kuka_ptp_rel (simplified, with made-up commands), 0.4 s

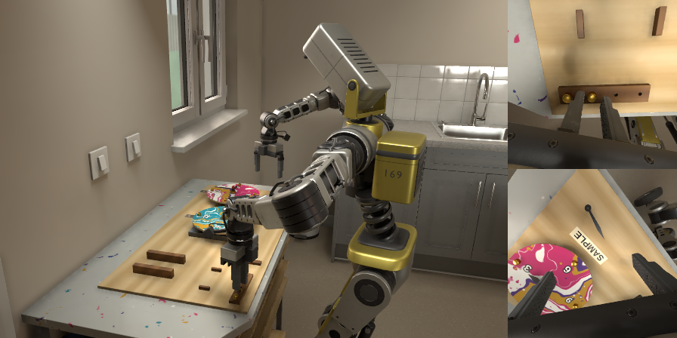R joints 112 47 -123 99 -77 72 -27, 458 -243 140, 0 0 -100, -96 28 0, 110. L joints 84 98 -113 135 70 -69 -142, 242 362 41, 0 0 -100, -3 -100 0, 24. Torso joints 429. Base. Camera -228 1180 651, 45 -84 -30, -88 -47 1

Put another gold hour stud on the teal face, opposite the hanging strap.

L: PTP_REL {A1 -1.11, A2 -1.03, A3 -1.04, A4 -1.03, A5 -1.33, A6 1.84, A7 0.62}
